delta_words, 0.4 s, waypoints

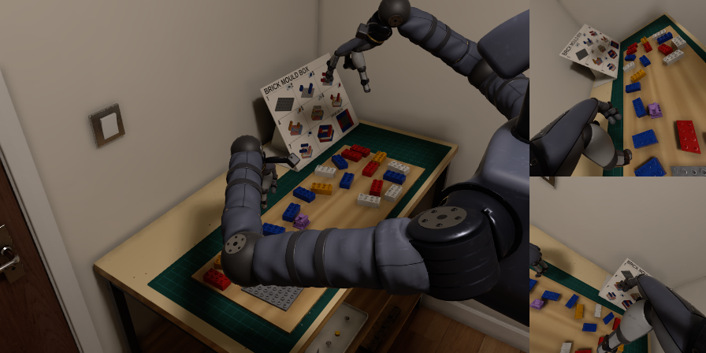R 199 474 1160, 0 100 0, -73 0 68, 96, tips 15 -12 123, 23 106 124, 6 106 125, -10 40 66, -21 39 60. L -21 716 996, 1 100 -1, -22 -1 -98, 55, tips 15 -12 124, 24 -82 125, 6 -82 125, -10 -41 66, -21 -39 60. Camera 852, -2 55 84, 100 4 0

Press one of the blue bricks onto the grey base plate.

R right 0 tipaway 0t500500500i500500500m500500500r500500500l501500500 L left 1 down 70 away 7 tipaway 1 cw 11 open 1t499500500i500500500m500501500r500500500l500500500
